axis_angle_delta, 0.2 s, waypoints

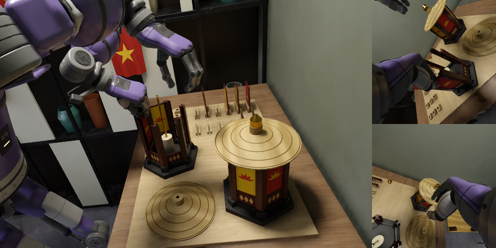R 541 -14 324, 0 0 -100, 94 -34 0, 34, tips 15 22 124, 21 72 125, 4 71 125, -12 72 122. L 398 104 189, 7 36 -93, -99 14 -2, 0, tips 15 -37 125, 16 -58 126, 6 -45 63, -10 -42 56. Base. Camera 588 -561 564, -8 84 -54, 99 0 -15

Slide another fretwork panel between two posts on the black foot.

right position: 0.0 0.0 0.0; gripper: 3.5; thumb: 0.0 0.0 0.0; middle: 0.0 0.0 0.0; ring: 0.0 0.0 0.0
left position: 0.0 0.0 0.1; gripper: 0.9; thumb: 0.0 0.6 0.0; index: -0.1 -0.5 0.0; middle: 0.0 0.0 0.6; ring: 0.0 0.2 0.6
base: 0.0 0.0 0.0
